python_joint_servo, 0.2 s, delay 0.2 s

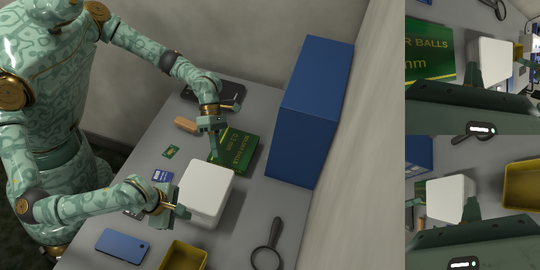R joints 75 42 -30 82 -137 95 -15, 715 -286 94, 46 44 -77, 22 -90 -38, 0. L joints 84 9 -50 74 -146 82 16, 716 -37 89, 39 -57 -72, -27 -82 50, 0. Torso joints 122. Camera 949 -903 1067, -22 67 -71, 94 35 4
right.servo_j([1.306, 0.725, -0.527, 1.430, -2.384, 1.662, -0.264])
right.gripper.move(0.000)
left.servo_j([1.474, 0.158, -0.873, 1.299, -2.542, 1.432, 0.277])
left.gripper.move(0.000)
torso.move(0.122)

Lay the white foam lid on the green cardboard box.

right.servo_j([1.270, 0.703, -0.532, 1.459, -2.402, 1.627, -0.223])
left.servo_j([1.466, 0.129, -0.913, 1.265, -2.536, 1.371, 0.310])
